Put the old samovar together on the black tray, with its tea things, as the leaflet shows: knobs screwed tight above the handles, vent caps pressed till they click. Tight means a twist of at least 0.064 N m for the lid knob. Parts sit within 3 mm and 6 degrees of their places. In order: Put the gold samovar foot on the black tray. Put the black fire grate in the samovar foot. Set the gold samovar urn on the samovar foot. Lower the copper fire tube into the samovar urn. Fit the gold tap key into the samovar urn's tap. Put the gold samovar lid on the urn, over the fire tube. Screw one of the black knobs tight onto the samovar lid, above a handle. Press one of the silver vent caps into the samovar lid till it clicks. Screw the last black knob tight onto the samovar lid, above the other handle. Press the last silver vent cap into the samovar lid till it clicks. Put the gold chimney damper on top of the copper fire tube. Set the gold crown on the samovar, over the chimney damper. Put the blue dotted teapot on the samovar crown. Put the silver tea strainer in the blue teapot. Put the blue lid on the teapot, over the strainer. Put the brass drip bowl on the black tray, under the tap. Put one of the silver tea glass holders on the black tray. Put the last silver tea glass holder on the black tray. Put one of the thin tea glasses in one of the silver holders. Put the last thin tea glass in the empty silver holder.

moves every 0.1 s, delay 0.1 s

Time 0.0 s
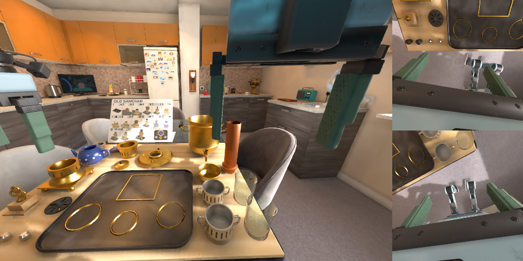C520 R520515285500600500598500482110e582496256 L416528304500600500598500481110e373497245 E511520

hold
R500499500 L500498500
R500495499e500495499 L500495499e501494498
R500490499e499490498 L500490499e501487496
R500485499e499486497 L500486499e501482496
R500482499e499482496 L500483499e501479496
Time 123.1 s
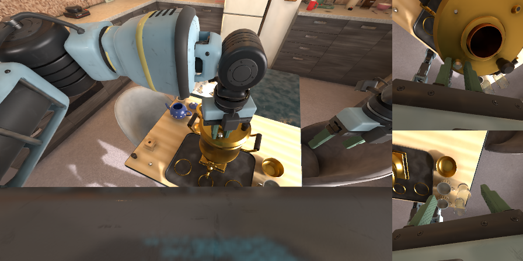C554 R594581298500600500600500502088e645536241 L516579303499600501599501511031e439524305 E500554

hold
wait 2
L499487500
L495474500500500500505
L479473500
L461481500500500500513
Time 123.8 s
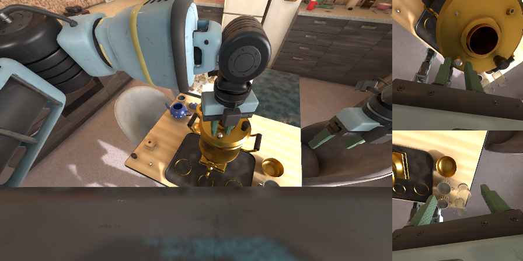C554 R594581298500600500600500502088e645536241 L516573303499600501599501511032e438522305 E500554

L451494503e452497495
L448506505e449503493
L449515505
L451521506
L453523507
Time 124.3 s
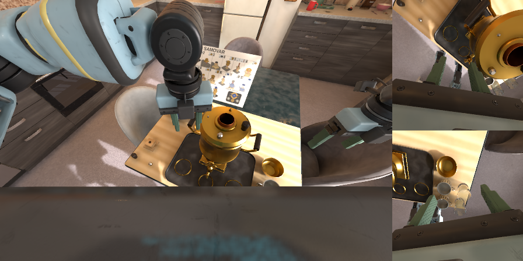C554 R594581298500600500600500502088e645536241 L490572305500600501599500511045e413523301 E500554

L454527507
L456529507
L457530507e461515479
L458532507
L459533507500499500500
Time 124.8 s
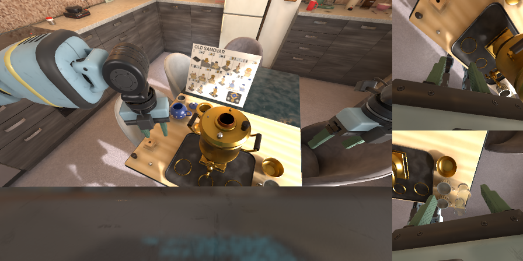C554 R594581298500600500600500502088e645536241 L465587308500600501599500511045e390533291 E500554

L460535507
L460536507
L462537507
L463538507
L465539507e485512481
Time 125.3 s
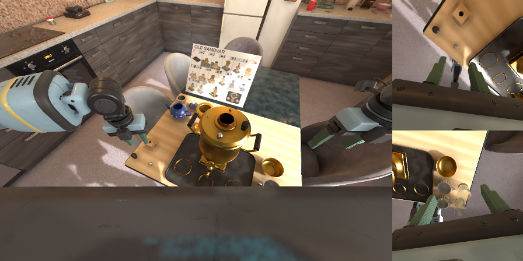C554 R594581298500600500600500502088e645536241 L443607312500600500599500512045e374543278 E500554

L467541507e489511484
L470543507e492513488
L474544505e495514491
L483538503
L493527502
